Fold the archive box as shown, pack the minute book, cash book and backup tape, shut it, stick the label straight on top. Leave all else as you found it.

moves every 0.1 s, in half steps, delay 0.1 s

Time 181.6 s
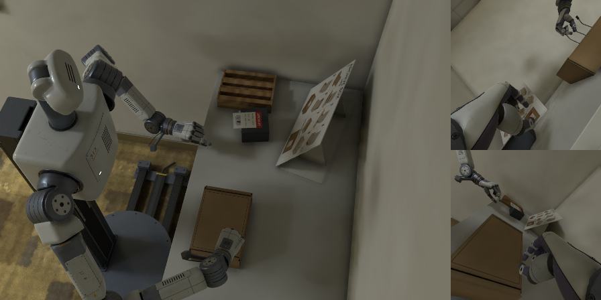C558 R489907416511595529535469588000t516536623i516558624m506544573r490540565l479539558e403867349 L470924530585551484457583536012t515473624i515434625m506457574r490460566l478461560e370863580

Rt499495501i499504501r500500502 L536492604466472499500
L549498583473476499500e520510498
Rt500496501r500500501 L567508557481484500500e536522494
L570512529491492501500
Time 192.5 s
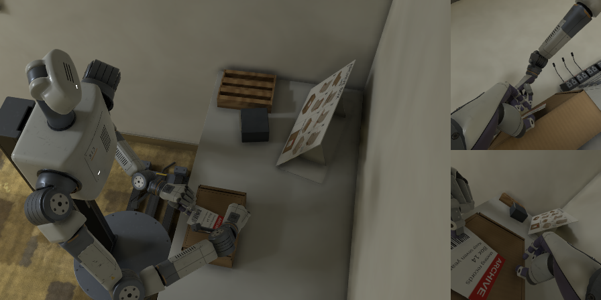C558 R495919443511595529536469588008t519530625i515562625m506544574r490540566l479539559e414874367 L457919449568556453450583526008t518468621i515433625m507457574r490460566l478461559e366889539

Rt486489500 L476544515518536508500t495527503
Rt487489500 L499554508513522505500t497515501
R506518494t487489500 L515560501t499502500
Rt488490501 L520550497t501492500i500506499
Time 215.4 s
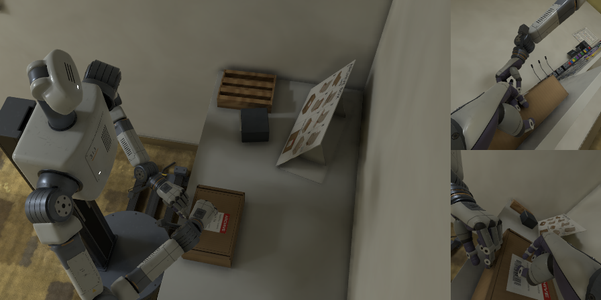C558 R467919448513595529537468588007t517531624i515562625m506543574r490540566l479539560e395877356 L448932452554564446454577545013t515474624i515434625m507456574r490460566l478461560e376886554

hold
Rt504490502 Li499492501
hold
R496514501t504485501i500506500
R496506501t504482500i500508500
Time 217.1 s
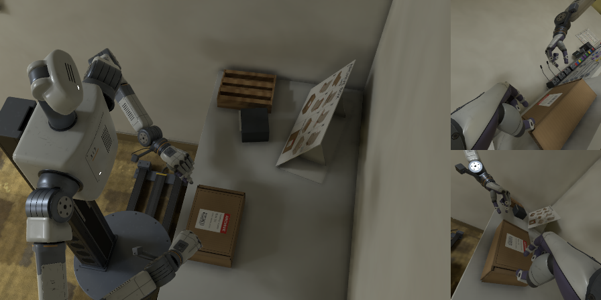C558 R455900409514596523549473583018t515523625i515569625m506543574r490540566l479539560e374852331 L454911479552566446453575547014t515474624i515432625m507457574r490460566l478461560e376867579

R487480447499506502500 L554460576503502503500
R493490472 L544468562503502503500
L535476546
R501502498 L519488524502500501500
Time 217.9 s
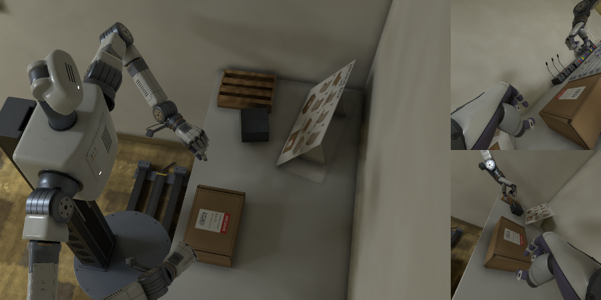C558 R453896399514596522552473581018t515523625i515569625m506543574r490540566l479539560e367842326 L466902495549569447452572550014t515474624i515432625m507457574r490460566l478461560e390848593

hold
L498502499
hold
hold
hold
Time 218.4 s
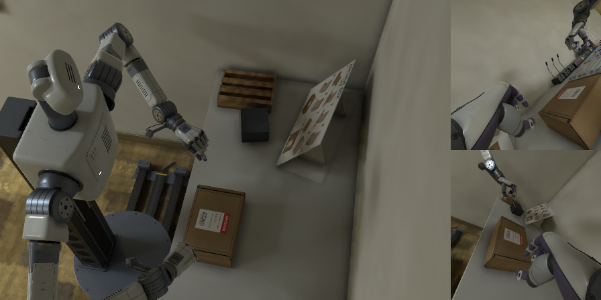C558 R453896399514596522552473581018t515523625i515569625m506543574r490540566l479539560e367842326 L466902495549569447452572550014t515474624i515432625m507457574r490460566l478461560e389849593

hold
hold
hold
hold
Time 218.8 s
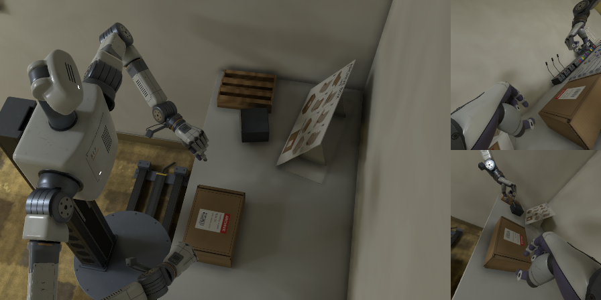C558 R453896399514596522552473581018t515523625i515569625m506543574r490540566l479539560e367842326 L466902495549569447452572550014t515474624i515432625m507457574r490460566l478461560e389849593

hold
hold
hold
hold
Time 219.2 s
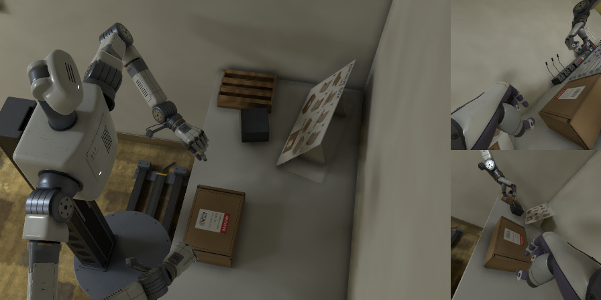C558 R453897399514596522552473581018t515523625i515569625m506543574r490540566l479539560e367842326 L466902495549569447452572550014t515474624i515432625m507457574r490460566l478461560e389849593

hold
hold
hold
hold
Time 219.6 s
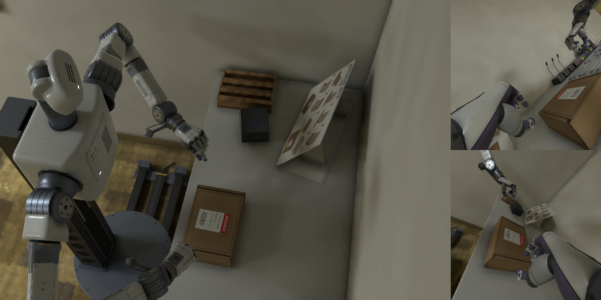C558 R453897399514596522552473581018t515523625i515569625m506543574r490540566l479539560e367842326 L466902495549569447452572550014t515474624i515432625m507457574r490460566l478461560e389849593

done
